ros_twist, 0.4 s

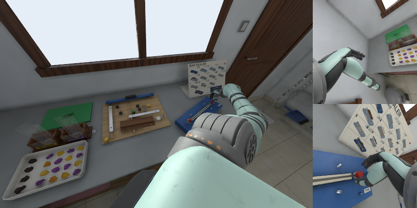R 69 -832 894, -1 -1 -100, 57 -82 1, 41, tips 12 12 104, 20 65 105, 5 65 105. L 386 326 1345, 0 0 -100, -100 0 0, 81, tips 13 10 103, 18 -89 104, 3 -90 105. Base. Head -52 44. Camera 69 -66 1451, 41 -57 -72, -79 -62 4

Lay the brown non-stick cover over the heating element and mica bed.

right_twist: {linear: {x: 0.107, y: 0.162, z: 0.028}, angular: {x: 0.01, y: -0.02, z: 0.12}}
right_gripper: {position: 0.040}
right_thumb: {thumb_x: 0.000, thumb_y: 0.000, thumb_z: 0.000}
right_index: {index_x: 0.000, index_y: 0.000, index_z: 0.000}
right_middle: {middle_x: 0.000, middle_y: 0.000, middle_z: 0.000}
left_twist: {linear: {x: 0.000, y: 0.001, z: 0.000}, angular: {x: 0.00, y: 0.00, z: 0.00}}
left_gripper: {position: 0.081}
left_thumb: {thumb_x: 0.000, thumb_y: 0.000, thumb_z: 0.000}
left_index: {index_x: 0.000, index_y: 0.000, index_z: 0.000}
left_middle: {middle_x: 0.000, middle_y: 0.000, middle_z: 0.000}
cmd_vel: {linear: {x: 0.000, y: 0.000}, angular: {z: 0.000}}
head: {pan: 0.00, tilt: 0.00}
